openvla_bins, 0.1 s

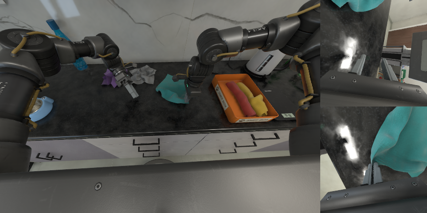R 144 -38 580, -6 56 83, -5 -83 56, 3. L -133 -60 571, 54 83 15, 3 16 -99, 46. Base. Head -3 56. Camera 520, 0 -56 -83

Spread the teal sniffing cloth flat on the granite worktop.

128 133 125 129 128 128 13 128 128 128 128 128 128 108 128 128 128 128 128
